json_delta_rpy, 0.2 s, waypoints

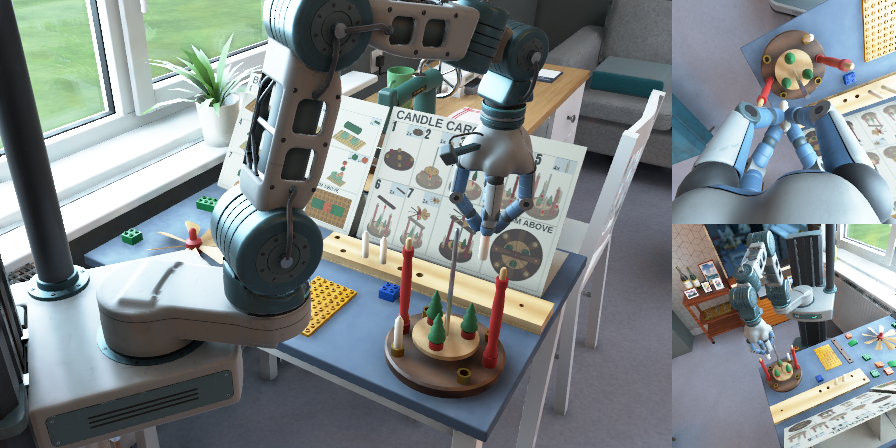R 555 -57 271, 0 1 -100, 56 83 1, 7, tips 0 -11 157, 14 0 157, 0 14 157, -12 0 156. Base. Camera 13 -764 757, 33 80 -50, 92 -38 0

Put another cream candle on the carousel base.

{"arm": {"position": {"x": -25.0, "y": -34.0, "z": -23.1}, "rotation": {"roll": -0.4, "pitch": 0.3, "yaw": -3.0}, "grip": 0.00, "thumb": {"thumb_x": 0.0, "thumb_y": 18.0, "thumb_z": -11.0}, "index": {"index_x": -28.0, "index_y": 0.0, "index_z": -19.0}, "middle": {"middle_x": 1.0, "middle_y": -28.0, "middle_z": -19.0}, "ring": {"ring_x": 26.0, "ring_y": 0.0, "ring_z": -18.0}}, "base": {"forward": 0.2, "left": 0.0, "turn_left": 0.0}}
